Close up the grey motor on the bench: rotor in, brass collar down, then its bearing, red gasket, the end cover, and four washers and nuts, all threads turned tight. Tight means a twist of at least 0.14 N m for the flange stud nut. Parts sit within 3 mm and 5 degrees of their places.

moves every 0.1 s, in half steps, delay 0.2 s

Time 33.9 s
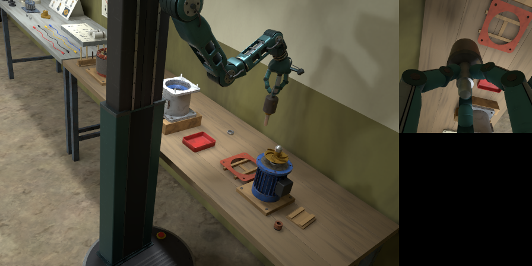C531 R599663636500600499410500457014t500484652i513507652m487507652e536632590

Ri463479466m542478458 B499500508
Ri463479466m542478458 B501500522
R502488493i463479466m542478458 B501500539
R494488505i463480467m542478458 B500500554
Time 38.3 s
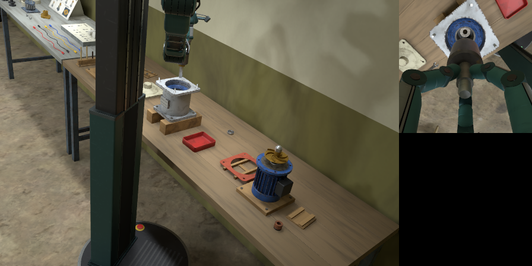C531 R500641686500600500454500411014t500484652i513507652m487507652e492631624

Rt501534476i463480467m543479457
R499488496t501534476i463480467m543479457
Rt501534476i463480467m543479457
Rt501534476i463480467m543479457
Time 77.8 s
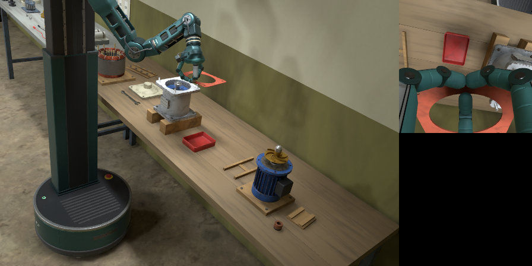C531 R508664636500600500466500594013t500492636i507504637m477513638e449645659

B443500497
B447500498
B452500498
B457500498
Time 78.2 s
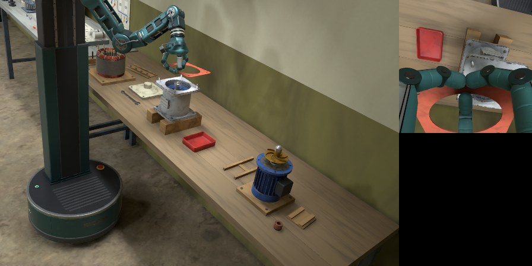C531 R492664656500600500466500594013t500492636i507504637m477513638e432645680

B462500499
B467500499
B472500499
B478500499
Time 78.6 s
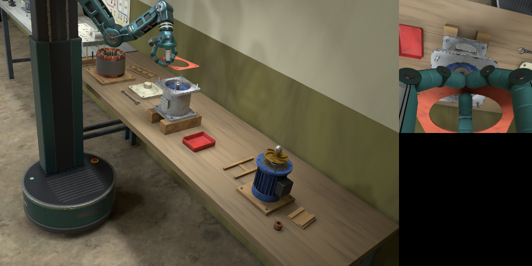C531 R479664671500600500467500594013t500492636i507504637m477513638e420645695

B484500500
B490500500
B495500500
hold
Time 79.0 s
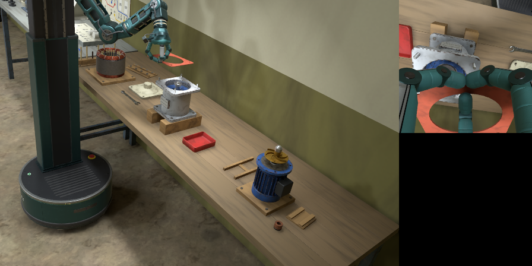C531 R473664679500600500467500594013t500492636i507504637m477513638e414645702

hold
hold
hold
hold
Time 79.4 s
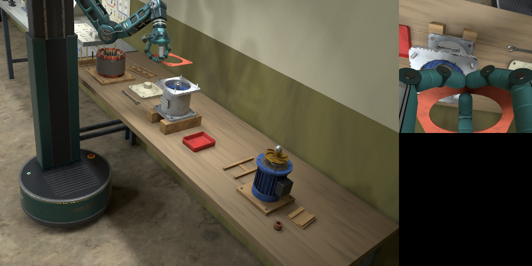C531 R472665679500600500467500594013t500492636i507504637m477513638e413645703

R503502498500502500500
R511506494502506499500
R521516489503510498500
R529528485503512498500
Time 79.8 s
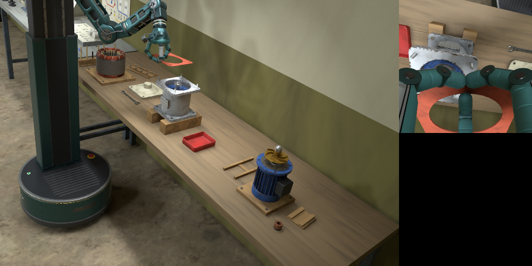C531 R472665679500600500467500594013t500492636i507504637m477513638e413645703

R531542481504516495500
R530552480505520494500t500502499
R522554483506516495500t500502498i496498497
R513546487506512495500m507496496
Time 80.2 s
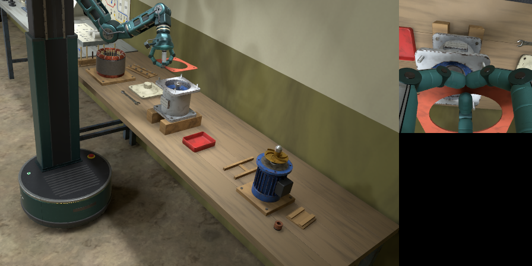C531 R478671676502600502477498597013t500492636i507504637m477513638e415643702

R507532492504508495500i495497497
R503520498i496498497m506496496
R500508500502502499500t500502499i497498498m505497497
hold
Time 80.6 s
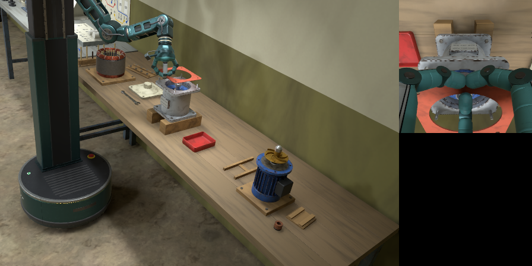C531 R482680673505600506486495599013t500492636i507504636m477513638e415643700

hold
hold
hold
hold
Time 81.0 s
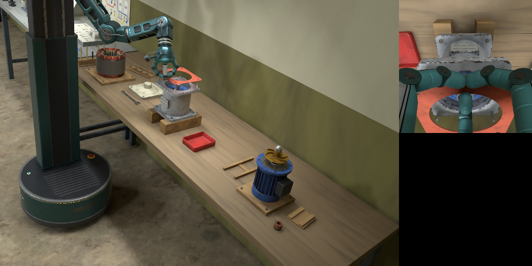C531 R482682673506600507487494599013t500492636i508504636m477513638e415644700

R499500498
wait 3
R500508500
R500520500500500497500
R500526500500502497500
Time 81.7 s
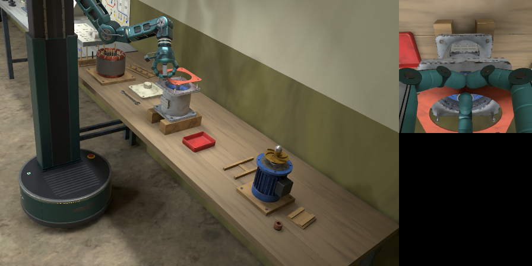C531 R482682673506600507487494599013t500492636i508504636m477513638e415644700

R502526499500502497500
R502524499
R500520500
R500516500
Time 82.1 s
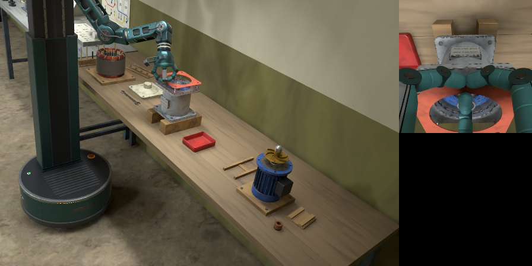C531 R482687673508599507488494599013t500492636i508504636m477513638e413645700

R500516500m506497497
hold
hold
hold
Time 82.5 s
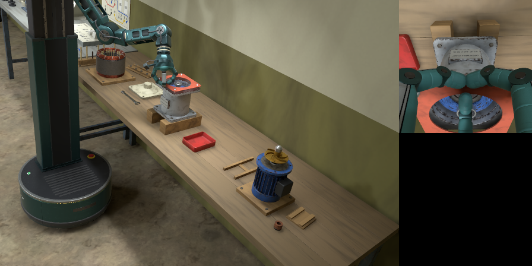C531 R482691673508599507488494599013t500492636i508504636m477513638e412646700

R500504500
R500512500
R500514500
R500512500
R500508500
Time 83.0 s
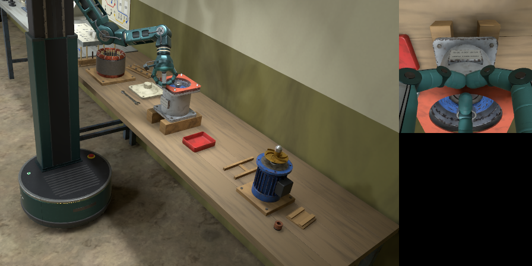C531 R482692673508599507488494599013t500492636i508504636m477513638e412646700

hold
R499500498
hold
hold
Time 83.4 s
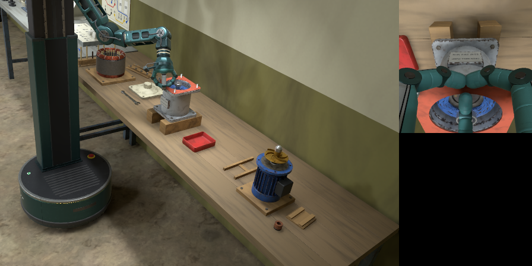C531 R482694673508599507488494599013t500492636i508504636m477513638e412646700

Rt500496500i501501499m504498498
Rt500486501i511507500m500500498
Rt500479502i518510501m497502499
Rt500482502i518511501
Rt500490500i511506500m496502500
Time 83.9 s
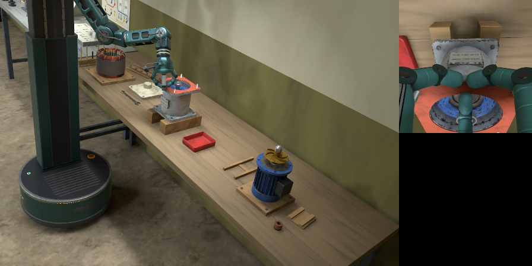C531 R482694673508599507488494599022t500483637i512507636m477513637e412646700

Rm498501500
Rt500499499
R500498500t500500499
R500486500
R500472500
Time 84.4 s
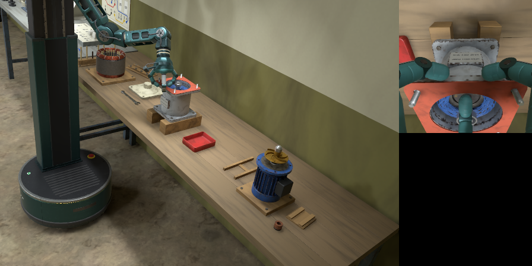C531 R482694673508599507488494599045t500469637i526515636m474515636e412646700

R500450500
R500436500
R500444500
R500462500
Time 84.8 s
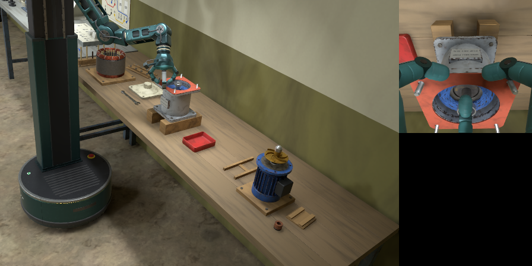C531 R482688673508599507488494599045t500470636i527515636m473515636e413645700

R500480500
hold
hold
hold
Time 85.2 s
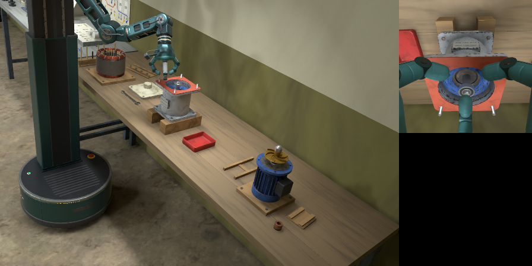C531 R483679673508599507488494599045t500470636i527515636m473515636e415643699

hold
Rt500498502i502501502m498501502
Rt500487511i511507511m489507511
Rt500467517i528516517m472516517
Rt500455514i538522514m462522514
Rt500465505i534520505m466520505
Rt500477499i521512499m479512499
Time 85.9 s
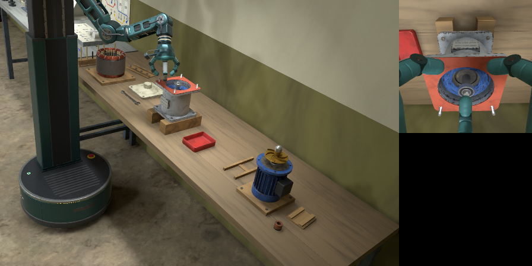C531 R482679673508599507488494599071t500456648i538522647m462522647e415643699

hold
hold
hold
hold
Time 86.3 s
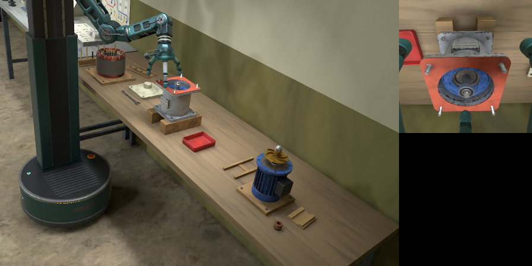C531 R482679673508599507488494599148t500417653i571541653m428541653e415643699

R502490509498496501500t500510500i495497500m505497500
R503478523495490504500t500513500i490494500m510494500
R502466552489480506500i489494500m510494500
R501460580485472509500t500507500i490494500m509495500
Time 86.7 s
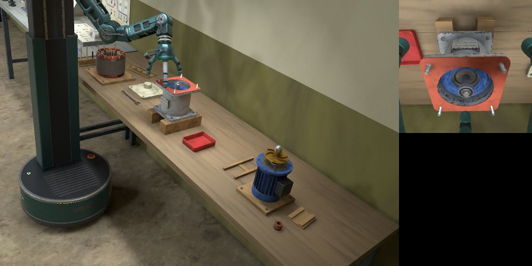C531 R483678674508599507487495599148t500418653i571541652m429541653e415643700

R497464601483466511500t500505500i490494500m509495500
R492472615483462511500t500504500i490494500m510495500
R484486621486464508500t500505500i490494500m509495500
R479500620491466505500t500507500i490494500m509495500
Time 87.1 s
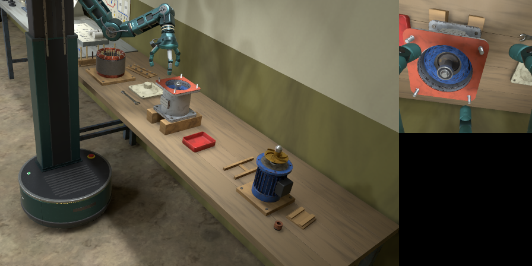C531 R482670689502600497468503595119t500431653i558533653m441534653e417643709

R475514615495468504500t500508500i490494500m510494500
R473524612500472503500t500508500i490494500m510494500
R470538609501476502500t500508500i490494500m510494500
R468548603506478501500t500509500i496497500m505497500
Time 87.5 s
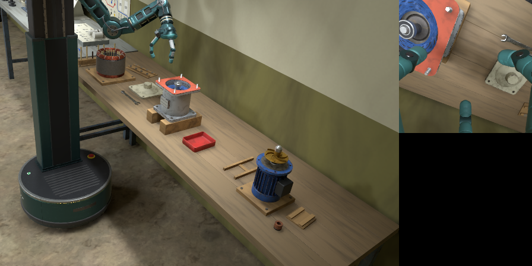C531 R478670715499599488444509583096t500439653i546526653m452527653e412646723

R464560598508480501500t500509500i496498500m505497500
R465568592508484501500t500510500m504498500
R465576585508488501500t500503499i495497499m505497499
R466584577510488500500t500515497i480488494m521488494
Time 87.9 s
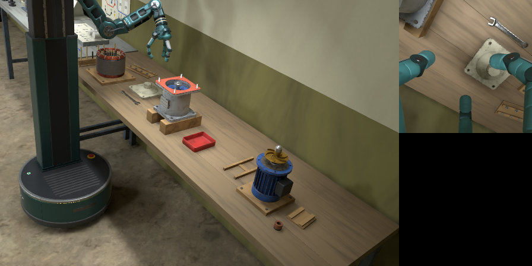C531 R471680737500600491431507572076t500449653i538522653m461522653e403650730

R465590570510490500500t500504500i500500501m501500500
R465594562508492501500t500511499i492495498m509495498
R466590551506492501500t500497501i510506502m490506502
R470580540504492499500i507504501
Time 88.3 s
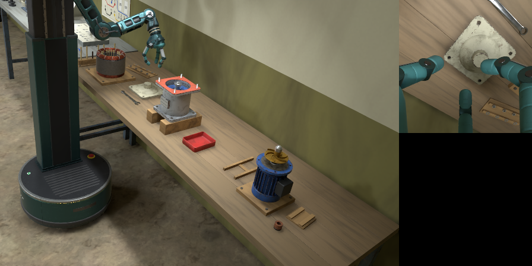C531 R463698755500600497425502566049t500462651i526515650m474515650e395653733

R478560527503494500500
R487536515503496500500
R496516508
hold
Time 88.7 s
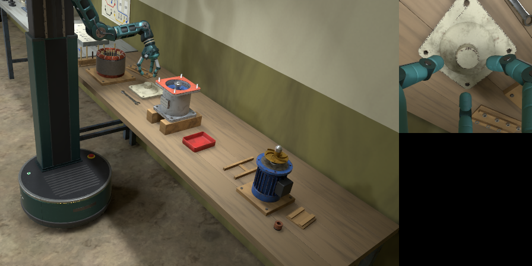C531 R457714764500600499422500562062t500460652i534519652m466519652e391654734

hold
hold
hold
R499508498
R499520498
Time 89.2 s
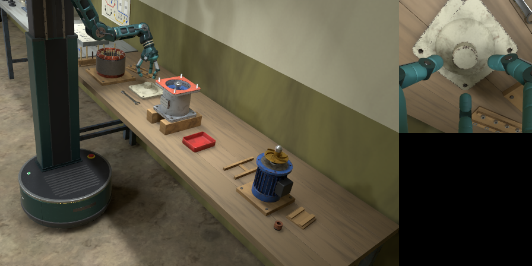C531 R456717765500600501421500561066t500459652i535520653m464521652e391654735

R500538497497498500500
R500552497
R500554500
R500544500
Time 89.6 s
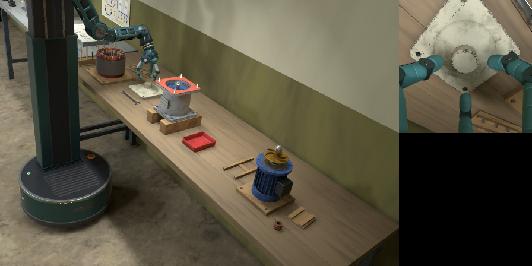C531 R456720765500600500421500561066t500459652i535520653m464521652e391654735

R500532500
R499522498
R499512498
hold
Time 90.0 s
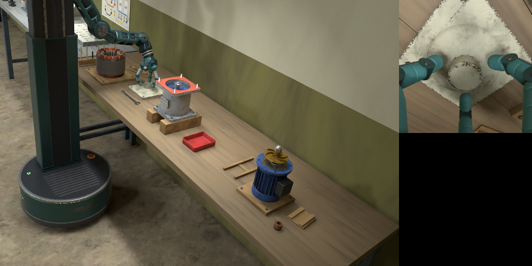C531 R456732765500600499420500560066t500459652i536520653m464521652e394653737

hold
Rt500502500i497499500m502499500
Rt500505500i496497500m504498500
hold
Rt500505500i496497500m504498500
Rt500504500i496497500m504498500
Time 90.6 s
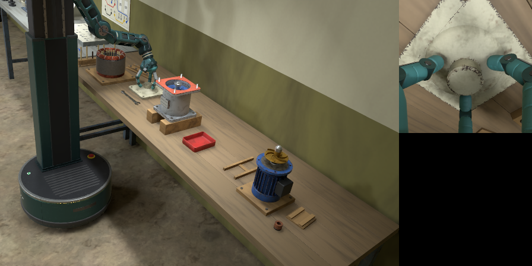C531 R456733765500600499420500560062t500461652i534519653m466520652e394652737

Rt500504500i496497500m504498500
Rt500504500i496497500m504498500
Rt500504500i496497500m504498500
Rt500504500i496497500m504498500
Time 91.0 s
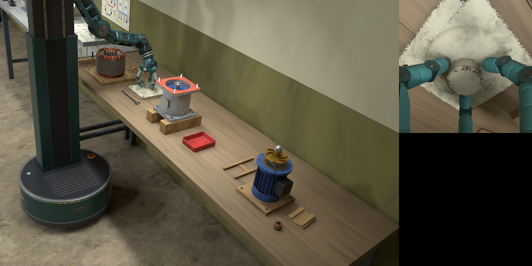C531 R456733765500600499420500560051t500467652i529517652m470517652e394652737

Rt500504500i496497500m501500500
Rt500501500i499499500
Rt500514494i482490491m518490492
Rt500527487i467481479m534480480
Rt500536480i458476467m542475469
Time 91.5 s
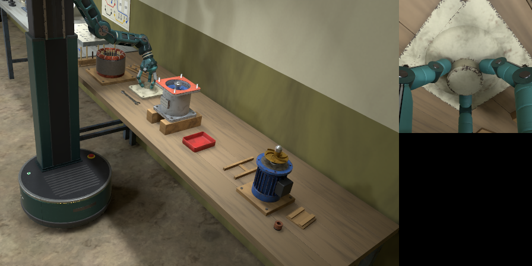C531 R456733764500600499420500560044t500470653i525514653m472516652e394652737

hold
R500490500
R500478500i460477469
R501460502
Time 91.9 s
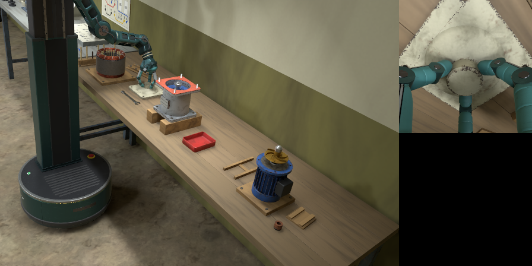C531 R456733765500600499420500561039t500472652i523513652m475515651e394652737

R502448503
R501444502
R500456500
R500474500
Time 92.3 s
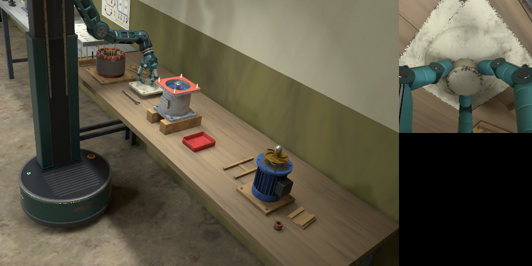C531 R456727765500600499420500560039t500472652i523513652m475515651e392654736

R500488500
hold
hold
R503480498
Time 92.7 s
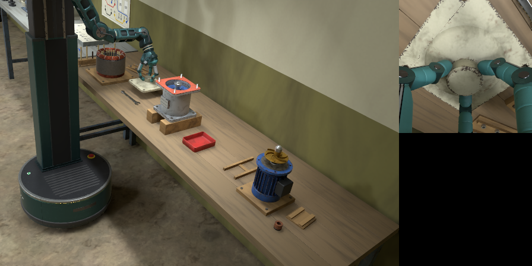C531 R456723764500600499420500560039t500472652i523513652m475515651e391654735

R506466495
R514442492501500502500
R520422487
R527404486501498502500
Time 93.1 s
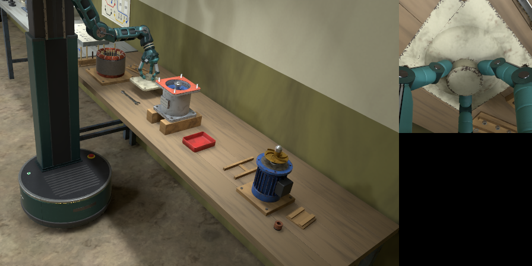C531 R458719764500600499420500560039t500472652i523513652m475515651e392654735

R529398485501496502500
R531394484500496500500
R534394482500494500500
R536398478500494500500
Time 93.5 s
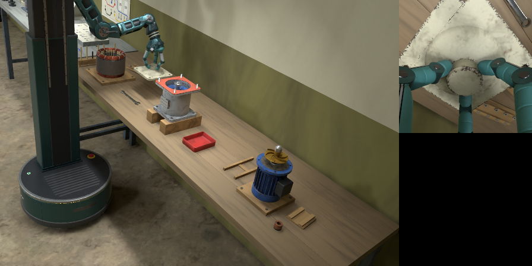C531 R464700761498600500419498559039t500472652i523513652m475515651e395653734

R538400474499494498500
R540404470497494500500
R543408464497494500500
R546414455499496498500
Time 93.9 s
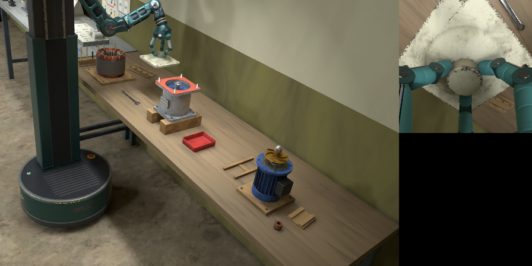C531 R472680756498600499417499555039t500472652i523513652m475515651e404648736

R547420446498498497500
R547432436496498498500
R548442428
R547458416499502498500
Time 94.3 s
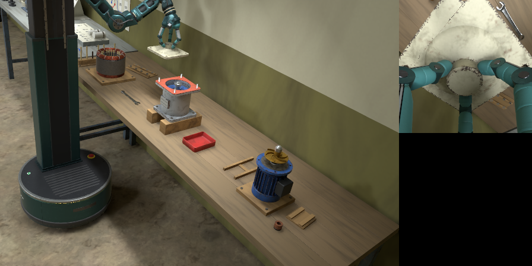C531 R482664746499600497415500553039t500472652i523513652m475515651e414641734

R545472410499504498500
R536488406499504498500
R530500404502504499500
R520512404502506499500
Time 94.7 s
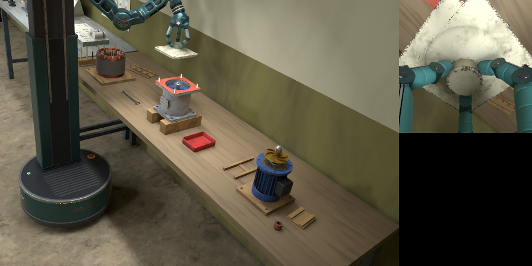C531 R493658727499600496416501554039t500472652i523513652m475515651e423635727

R514518403502508499500
R508526405503508498500
R504530406503506498500
R498528416503506498500
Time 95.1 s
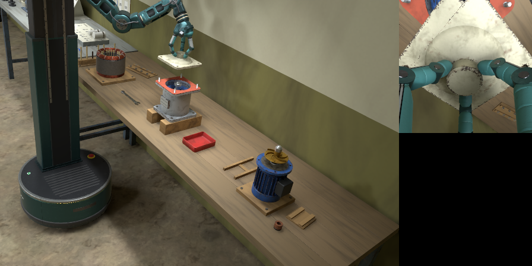C531 R498662709498600497418500557039t500472652i523513652m475515651e425634716

R497522427
R497514447500502497500
R497504467
R497494487
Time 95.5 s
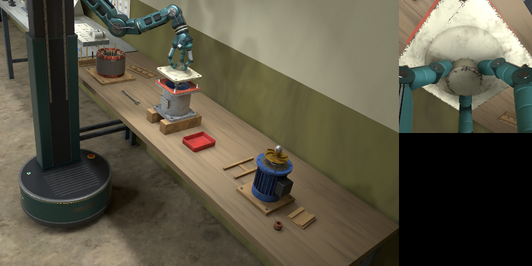C531 R499671689499600500421499561039t500472652i523513652m475515651e423636706

R497490500499500498500
R497488502
Rt500534480m540475469
Rm540475469
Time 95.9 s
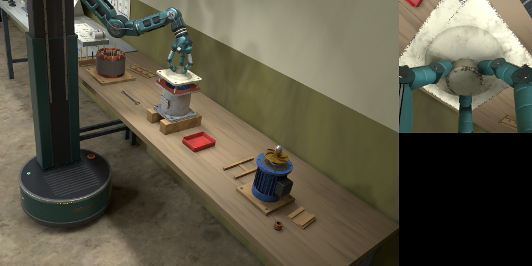C531 R499672686500600499421500561039t500472652i523513652m475515651e423637704

Rm540475469
R496488501m540475469
Rm540475469
R496488501m540475469
R496488501m540475469
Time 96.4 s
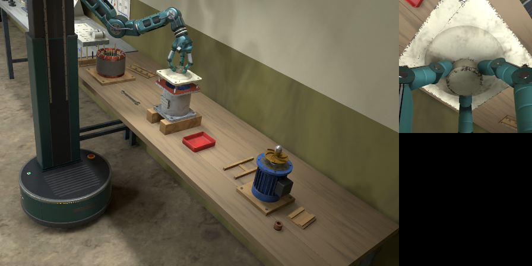C531 R499672686500600499421500561039t500472651i523513652m475515651e423637704

Rm540475469
Rm540475469
R497494500m540475469
R498502501m540475469
R498508501m540475469
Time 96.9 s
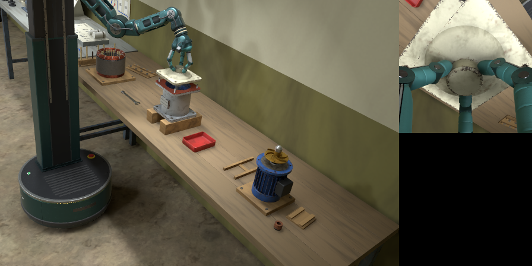C531 R498672686500600499421500561039t500472651i523513652m475515651e422637704

R496508501m540475469
R497506500499502498500m540475469
R497504500m540475469
R497500502m540475469
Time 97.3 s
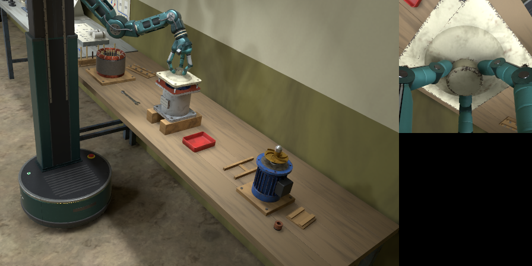C531 R499675686500600499421500561039t500472651i523513652m475515651e422638704

R496496501m540475469
R497494500m540475469
Rm540475469
Rm540475469
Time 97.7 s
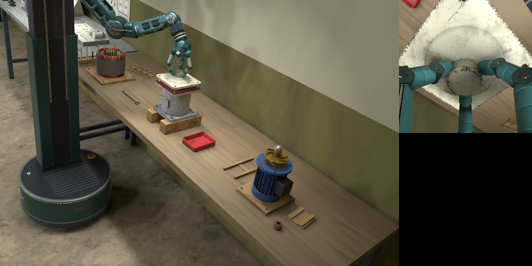C531 R499677686500600499421501562039t500472651i523513652m475515651e421639704

Rm540475469
Rm540475469
Rm540475469
R498492501m540475469
R498498501m540475469
R496502501m540475469
R496504501i460478469m540475469
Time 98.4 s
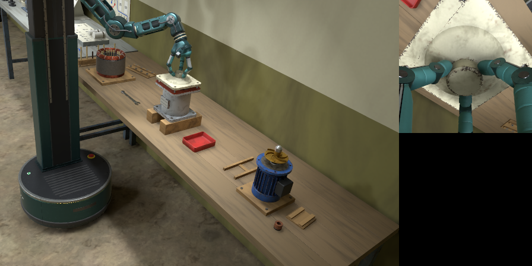C531 R499678686500600499421501562039t500472651i523513652m475515651e421639704

R498504501m540475469
R498502501m540475469
R496500501m540475469
R496496501m540475469
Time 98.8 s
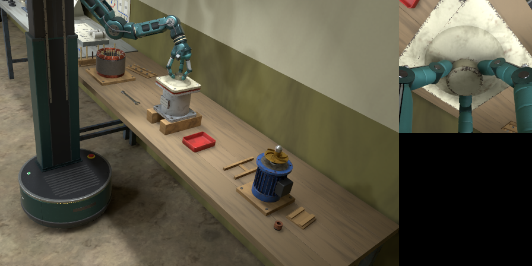C531 R499681686500600499421501562039t500472651i523513652m475515651e420639704

Rm540475469
Ri462479470m538475470
Rt500532482i462479471m538475471
Ri462479471m539475471
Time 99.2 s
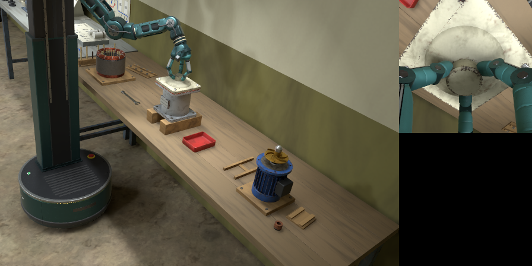C531 R499682686500600499422501562037t500473651i521512651m476514651e420639704

R497500500t500518492i478488488m522486488
Rt500501500i499500500m501500500
Rt500499500i500500499m500500499
Ri501500500m500500499
Rt500500499i500500499m500500499
Rt500499499i501500500
